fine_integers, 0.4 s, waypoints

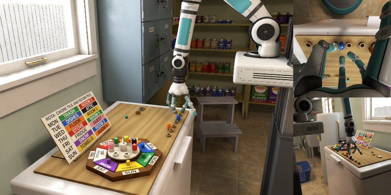R 419 5 76, 0 0 -100, 80 60 0, 32, tips 0 -24 147, 112 -37 129, 14 19 146, -14 19 147, -112 -37 129. Base. Camera 162 1226 568, 31 -89 -32, -94 -33 -1
41913,475,7647,-14090,-28042,-5,3169,0,-2397,14688,11236,-3663,12900,1398,1932,14641,-1380,1928,14691,-11244,-3675,12928,0,0,0

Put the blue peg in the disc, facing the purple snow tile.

41856,377,6779,-14105,-28073,51,3217,0,-2405,14688,11243,-3664,12892,1341,1933,14639,-1395,1996,14710,-11192,-3615,12989,3,0,-1
